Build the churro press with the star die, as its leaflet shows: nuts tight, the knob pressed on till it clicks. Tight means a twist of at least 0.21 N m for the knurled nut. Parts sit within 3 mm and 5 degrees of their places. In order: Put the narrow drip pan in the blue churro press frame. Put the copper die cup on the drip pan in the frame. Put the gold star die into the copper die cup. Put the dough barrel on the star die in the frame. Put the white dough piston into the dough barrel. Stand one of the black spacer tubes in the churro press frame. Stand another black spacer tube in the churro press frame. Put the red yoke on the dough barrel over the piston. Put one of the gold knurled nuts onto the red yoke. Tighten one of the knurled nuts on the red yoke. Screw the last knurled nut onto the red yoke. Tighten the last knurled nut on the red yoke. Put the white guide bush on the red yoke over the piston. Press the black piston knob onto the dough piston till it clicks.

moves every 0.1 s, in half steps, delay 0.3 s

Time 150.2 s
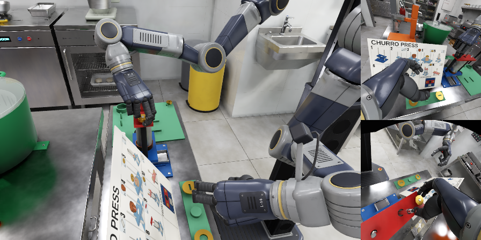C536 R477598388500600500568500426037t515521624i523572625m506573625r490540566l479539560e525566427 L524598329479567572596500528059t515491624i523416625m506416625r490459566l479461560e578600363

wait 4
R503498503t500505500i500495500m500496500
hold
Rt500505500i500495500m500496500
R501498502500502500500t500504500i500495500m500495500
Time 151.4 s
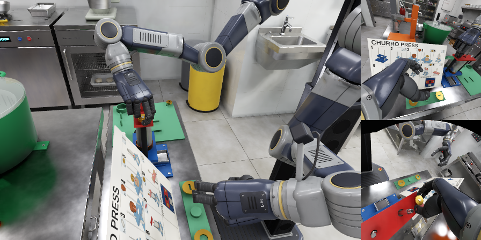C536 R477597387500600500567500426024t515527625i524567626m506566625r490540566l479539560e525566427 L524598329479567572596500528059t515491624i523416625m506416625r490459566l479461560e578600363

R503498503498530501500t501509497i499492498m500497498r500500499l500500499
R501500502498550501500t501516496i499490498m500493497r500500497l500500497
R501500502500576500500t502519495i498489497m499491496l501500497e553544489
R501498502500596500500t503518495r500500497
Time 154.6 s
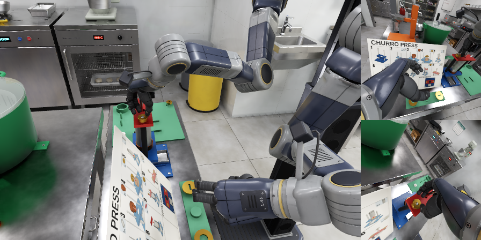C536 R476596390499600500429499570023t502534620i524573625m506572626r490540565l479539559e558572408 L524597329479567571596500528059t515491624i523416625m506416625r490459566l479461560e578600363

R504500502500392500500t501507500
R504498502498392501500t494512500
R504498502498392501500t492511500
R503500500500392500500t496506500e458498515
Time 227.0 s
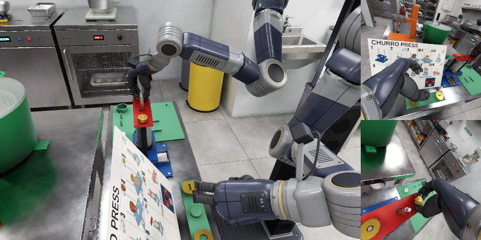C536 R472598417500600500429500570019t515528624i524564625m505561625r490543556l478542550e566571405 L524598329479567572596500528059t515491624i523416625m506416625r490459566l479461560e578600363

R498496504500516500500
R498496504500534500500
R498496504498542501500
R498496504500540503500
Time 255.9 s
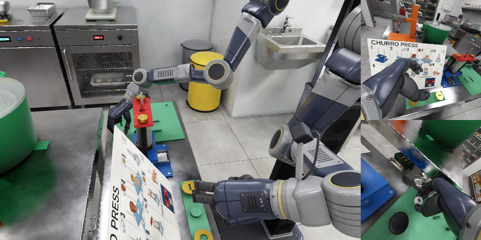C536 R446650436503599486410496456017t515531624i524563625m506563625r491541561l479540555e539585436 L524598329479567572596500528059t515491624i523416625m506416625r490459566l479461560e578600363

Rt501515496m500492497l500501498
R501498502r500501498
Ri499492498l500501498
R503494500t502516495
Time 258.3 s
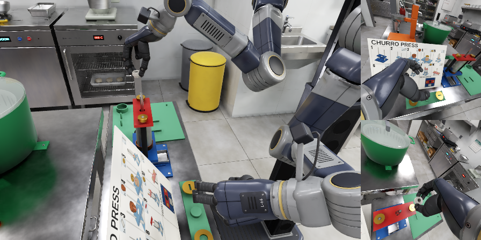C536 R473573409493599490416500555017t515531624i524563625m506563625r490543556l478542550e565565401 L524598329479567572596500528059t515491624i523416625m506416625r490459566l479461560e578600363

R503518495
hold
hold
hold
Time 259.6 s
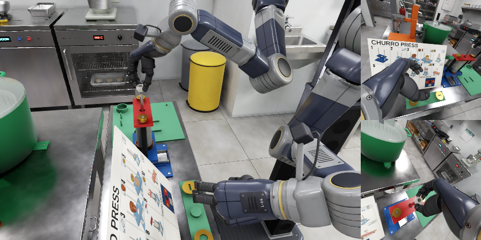C536 R475580402493599491423500564017t515531624i524563625m506563625r490543556l478542550e568567402 L524598329479567572596500528059t515491624i523416625m506416625r490459566l479461560e578600363

hold
R501498504
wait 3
R503500500501500502500
R503500500503500503500
R503502503
R503506503
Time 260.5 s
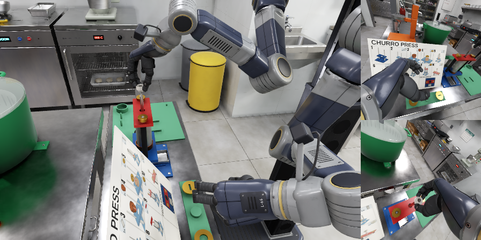C536 R475580402492599491423500564017t515531624i524563625m506563625r490543556l478542550e568567402 L524598329479567572596500528059t515491624i523416625m506416625r490459566l479461560e578600363

R501506502
R501506502
R503506503
R503506503
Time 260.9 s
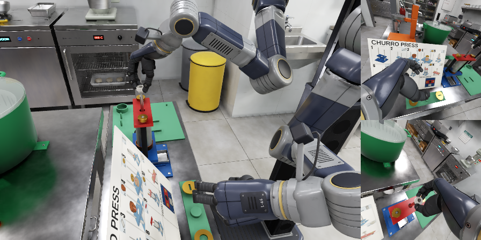C536 R475581402491599492423499564017t515531624i524563625m506563625r490543556l478542550e568568403 L524598329479567572596500528059t515491624i523416625m506416625r490459566l479461560e578600363

hold
hold
hold
R501504502
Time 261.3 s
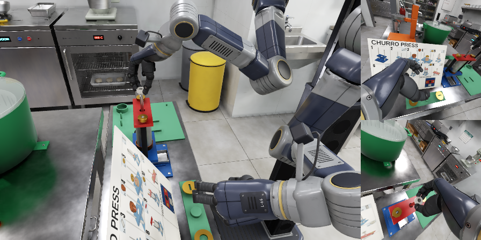C536 R476582402492599492423499564017t515531624i524563625m506563625r490543556l478542550e569569403 L524598329479567572596500528059t515491624i523416625m506416625r490459566l479461560e578600363

R501508502
R503508503
R503506503
R503506503
R501506502
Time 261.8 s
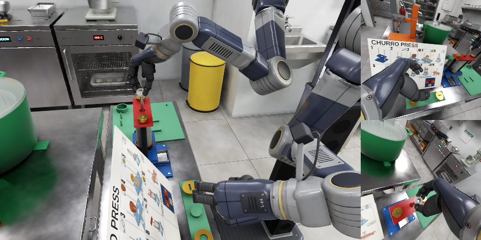C536 R475584402492599492423499564017t515531624i524563625m506563625r490543556l478542550e569570404 L524598329479567572596500528059t515491624i523416625m506416625r490459566l479461560e578600363

hold
hold
hold
R501514504
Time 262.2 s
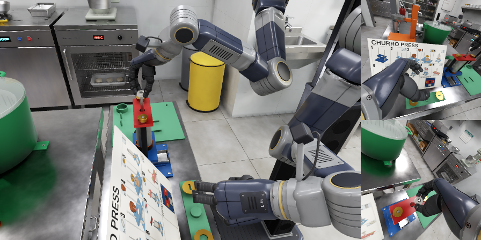C536 R475585401491599492423499564017t515531624i524563625m506563625r490543556l478542550e569570404 L524598329479567572596500528059t515491624i523416625m506416625r490459566l479461560e578600363

R501528504
R502534506
R502534506e509510508
R501532504
R501526502
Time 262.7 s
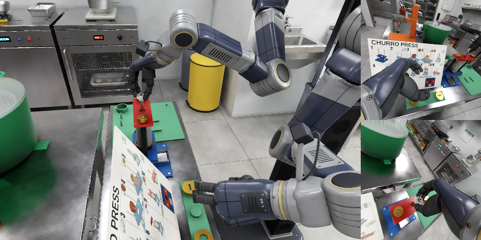C536 R475589402492599492423499564017t515531624i524563625m506563625r490543556l478542550e570573406 L524598329479567572596500528059t515491624i523416625m506416625r490459566l479461560e578600363

R503516503
R503504503
hold
hold
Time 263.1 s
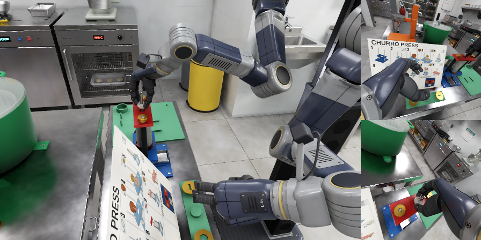C536 R475596402492599492423499564017t515531624i524563625m506563625r490543556l478542550e571575408 L524598329479567572596500528059t515491624i523416625m506416625r490459566l479461560e578600363

R503502503
R501508504
R500510503
R501508502i498490497
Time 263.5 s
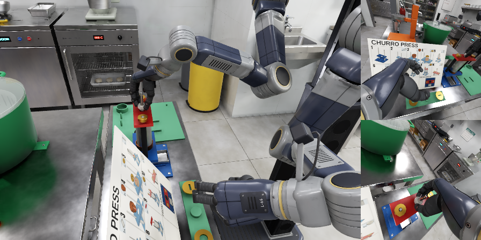C536 R475596402491599492423499564017t515531624i524563625m506563625r490543556l478542550e572575408 L524598329479567572596500528059t515491624i523416625m506416625r490459566l479461560e578600363

hold
hold
hold
Rt501509498i499495499m500496499
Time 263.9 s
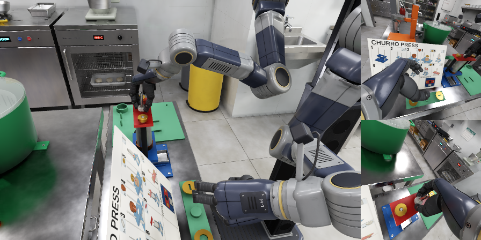C536 R475598402491599492423499564017t515531625i524563625m506563625r490543556l478542550e572576409 L524598329479567572596500528059t515491624i523416625m506416625r490459566l479461560e578600363

Rt499500500i500499500m500499500
Rt500499500i500501500m500502500
Rt500498500i500503500m500503500
Rt500497500i500504500m500504500
Rt500493500i500507500m500507500r500499502l500499501
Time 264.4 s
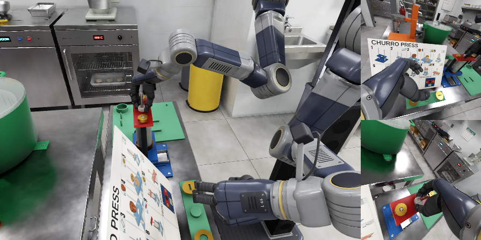C536 R475598402491599492423499564020t515529625i524564626m506563626r490543556l478542550e572576408 L524598329479567572596500528059t515491624i523416625m506416625r490459566l479461560e578600363

Rt500494500m500507500r500498506l501498505
Rt500497500i500503500m500506500r500499504l500499504
Rm500502500r500499503l501498504
Rm500499500r500499505l500499504
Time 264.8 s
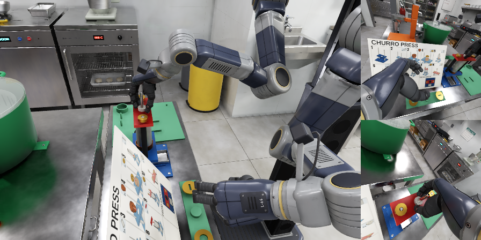C536 R475598402491599492423499564032t515523625i524570626m506570625r490541558l478541552e572576408 L524598329479567572596500528059t515491624i523416625m506416625r490459566l479461560e578600363

Rl501499504
Rr500500504l500500504
Rt500500499
Rr500500501
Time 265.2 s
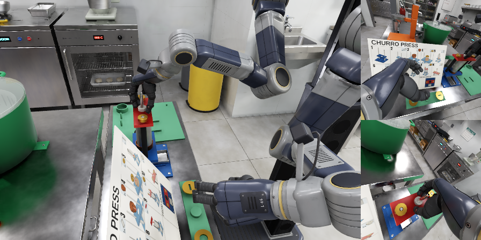C536 R475598402491599492423499564033t515523625i524571626m506571625r490540564l478539558e572576409 L524598329479567572596500528059t515491624i523416625m506416625r490459566l479461560e578600363

R503486503
R504468505
R510456521498498501500
R521454546496492501500
R530474569493484501500
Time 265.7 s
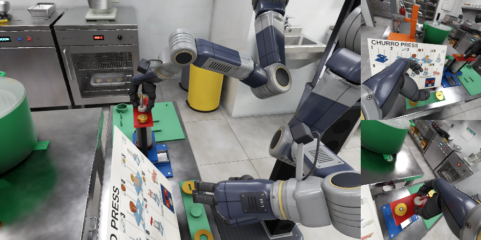C536 R475596402492599492423499564033t515523624i524571626m506571625r490540566l478539560e571575408 L524598329479567572596500528059t515491624i523416625m506416625r490459566l479461560e578600363

R531502592491482502500e523536530
R524528598490480503500e521546546
R512550595490480503500e513552558
R498566584490480503500e508552564
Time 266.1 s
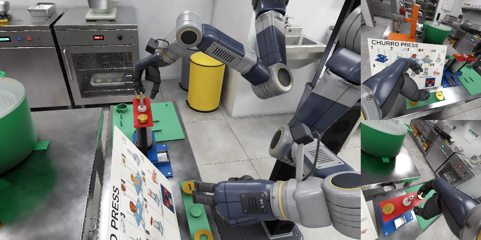C536 R480589413491599487418500557033t515523624i524571626m506571625r490540566l478539560e575579411 L524598329479567572596500528059t515491624i523416625m506416625r490459566l479461560e578600363

R486576573491478505500e503548568
R475582560491480505500
R468588549490480503500
R462590538490480503500
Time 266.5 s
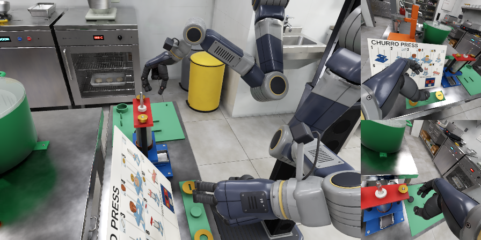C536 R482599430491597479411502546033t515523624i524571626m506571625r490540566l478539560e577588421 L524598329479567572596500528059t515491624i523416625m506416625r490459566l479461560e578600363

R458594528488480505500
R459592517488482505500
R463584506490484503500
R471568496493486504500
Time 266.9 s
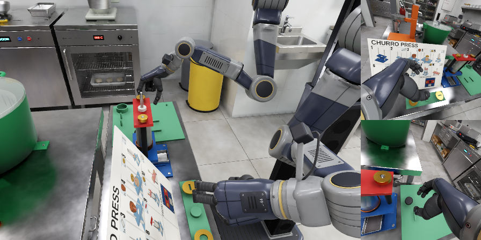C536 R474618441492596471405501530033t515523624i524571626m506571625r490540566l478539560e575596435 L524598329479567572596500528059t515491624i523416625m506416625r490459566l479461560e578600363

R479548491
R489528491498496501500
R498510494
hold
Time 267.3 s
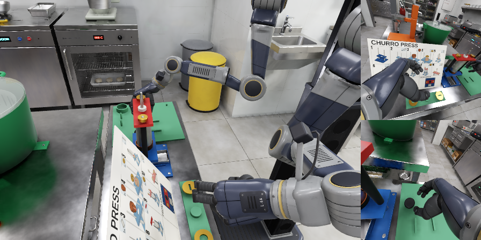C536 R466637443494593464402501517033t515523624i524571626m506571625r490540566l478539560e569597440 L524598329479567571596500528059t515491624i523416625m506416625r490459566l479461560e578600363

hold
hold
hold
hold
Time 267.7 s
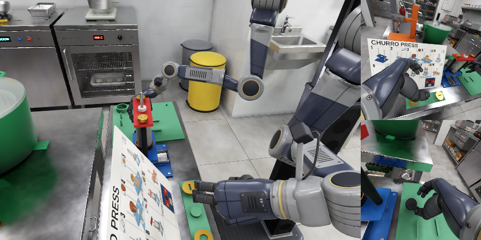C536 R465640442494593463401501516033t515523624i524571626m506571625r490540566l478539560e569597440 L524598329479567571596500528059t515491624i523416625m506416625r490459566l479461560e578600363

R502500499
hold
R502498499
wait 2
R503502500t500496500i500505500m500505500
R502506499t500488500i500512500m500512500e499496493
R502508499
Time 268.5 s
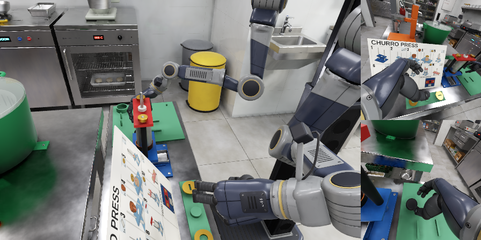C536 R465640442494593463401501516033t515523624i524571626m506571625r490540566l478539560e569597440 L524598329479567572596500528059t515491624i523416625m506416625r490459566l479461560e578600363

R500506497
R502508499
R502508499
R502506499
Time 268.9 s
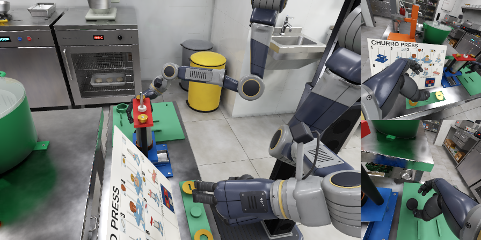C536 R465641441494593463401501516054t515512624i524582626m506582625r490540566l478539560e569597439 L524598329479567572596500528059t515491624i523416625m506416625r490459566l479461560e578600363

R502506499
R502506499
R502508499
R499522493
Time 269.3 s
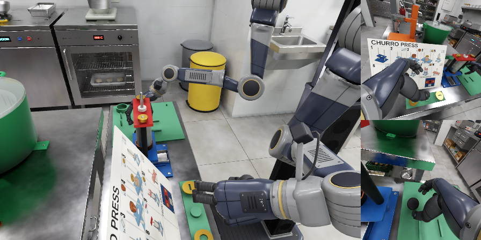C536 R464643441494593463401501516057t515511624i524583626m506583625r490540566l478539560e569597439 L524598329479567572596500528059t515491624i523416625m506416625r490459566l479461560e578600363

R500534487
R500530487
R501522492
R502512496
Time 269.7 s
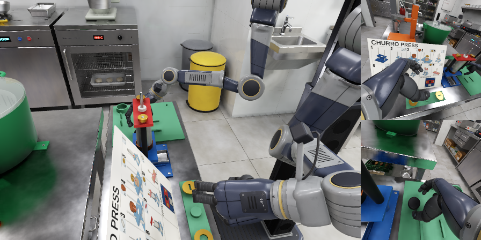C536 R464647439495593463401501516057t515511624i524583626m506583625r490540566l478539560e569597439 L524598329479567571596500528059t515491624i523416625m506416625r490459566l479461560e578600363

hold
hold
R501498502
hold
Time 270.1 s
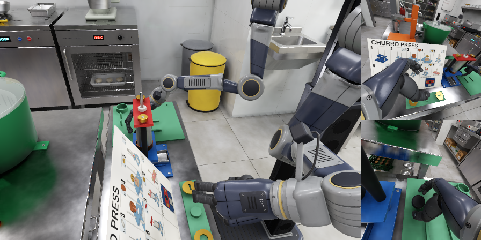C536 R464651438495593463401501516057t515511624i524583626m506583625r490540566l478539560e569597440 L524598329479567572596500528059t515491624i523416625m506416625r490459566l479461560e578600363

hold
Rt500506500i500495500m500495500
hold
Rt500506500i500495500m500495500
Rt500504500i500495500m500495500
Rt500504500i500495500m500495500
